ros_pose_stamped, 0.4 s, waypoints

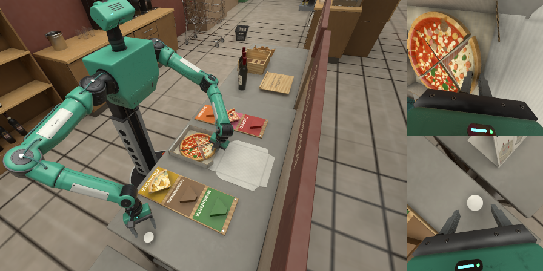R 495 -589 65, 28 -21 -94, -63 -78 -1, 76. L 585 -3 33, -33 1 -95, 95 0 -33, 16. Base. Camera 916 -741 984, -34 62 -71, 90 43 -5
right_pose: {position: {x: 0.4951, y: -0.5888, z: 0.0652}, orientation: {x: 0.928, y: -0.328, z: 0.169, w: 0.056}}
right_gripper: {position: 0.0756}
left_pose: {position: {x: 0.5854, y: -0.0032, z: 0.0335}, orientation: {x: -0.699, y: -0.696, z: 0.114, w: 0.119}}
left_gripper: {position: 0.0164}
base: {forward: 0.0000, left: 0.0000, turn_left: 0.000}

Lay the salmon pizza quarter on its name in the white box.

right_pose: {position: {x: 0.4949, y: -0.5886, z: 0.0655}, orientation: {x: 0.928, y: -0.328, z: 0.169, w: 0.056}}
left_pose: {position: {x: 0.5773, y: -0.0034, z: 0.0240}, orientation: {x: -0.700, y: -0.695, z: 0.114, w: 0.119}}
left_gripper: {position: 0.0138}
